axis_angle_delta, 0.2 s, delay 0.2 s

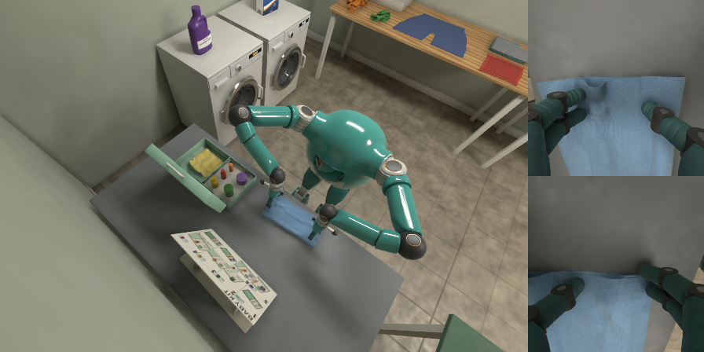R 386 -138 817, -1 1 -100, -99 -17 0, 62, tips 0 -43 145, 12 33 146, -12 40 146. L 392 122 817, 1 1 -100, 100 -2 1, 59, tips 0 36 146, 12 -40 146, -12 -40 146. Base. Camera 875 124 1967, -42 -29 -86, -63 78 5

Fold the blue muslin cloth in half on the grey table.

right position: -0.6 -0.2 -0.1; rotation: -0.43 0.78 -0.45 0.1; gripper: 3.6; thumb: 0.0 1.5 -0.1; index: 0.0 -0.9 -0.1; middle: 0.0 -1.2 -0.1
left position: -0.5 0.2 -0.1; rotation: 0.41 -0.91 -0.06 0.1; gripper: 5.3; thumb: 0.0 0.1 0.0; index: 0.0 0.5 0.1; middle: 0.0 0.5 0.1
base: 0.0 0.0 0.0
